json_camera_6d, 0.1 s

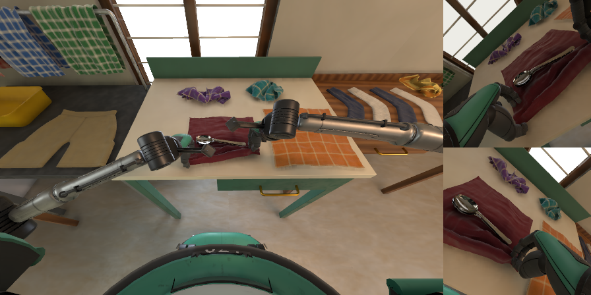R 110 3 510, 0 69 73, 0 -73 69, 0, tips 16 45 122, 24 55 124, 5 54 124, -10 43 56, -22 42 51. L -114 35 515, 0 58 81, 0 81 -58, 42, tips 14 -18 125, 24 -75 125, 6 -74 125, -10 -40 66, -21 -39 60. Base. Head 0 48. Camera 1303, 0 -58 -81
{"right": {"position": [0.110, 0.003, 0.510], "rotation": [-1.000, -0.003, 0.002, 0.003, -0.727, 0.687], "gripper": 0.000, "thumb": [0.016, 0.045, 0.122], "index": [0.024, 0.055, 0.124], "middle": [0.005, 0.054, 0.124], "ring": [-0.010, 0.043, 0.056], "little": [-0.022, 0.042, 0.051]}, "left": {"position": [-0.114, 0.035, 0.515], "rotation": [1.000, -0.001, -0.003, -0.001, 0.813, -0.583], "gripper": 0.042, "thumb": [0.014, -0.018, 0.125], "index": [0.024, -0.075, 0.125], "middle": [0.006, -0.074, 0.125], "ring": [-0.010, -0.040, 0.066], "little": [-0.021, -0.039, 0.060]}, "base": [0.000, 0.000, 0.000], "head": [0.001, 0.839]}

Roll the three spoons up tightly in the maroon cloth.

{"right": {"position": [0.110, 0.002, 0.510], "rotation": [-1.000, -0.003, 0.002, 0.003, -0.726, 0.688], "gripper": 0.000, "thumb": [0.017, 0.058, 0.116], "index": [0.022, 0.048, 0.121], "middle": [0.005, 0.047, 0.121], "ring": [-0.010, 0.043, 0.056], "little": [-0.021, 0.041, 0.051]}, "left": {"position": [-0.115, 0.036, 0.518], "rotation": [1.000, 0.001, -0.002, -0.001, 0.812, -0.584], "gripper": 0.025, "thumb": [0.016, -0.034, 0.121], "index": [0.023, -0.069, 0.124], "middle": [0.006, -0.069, 0.124], "ring": [-0.010, -0.040, 0.064], "little": [-0.021, -0.039, 0.058]}, "base": [0.000, 0.000, 0.000], "head": [0.001, 0.839]}
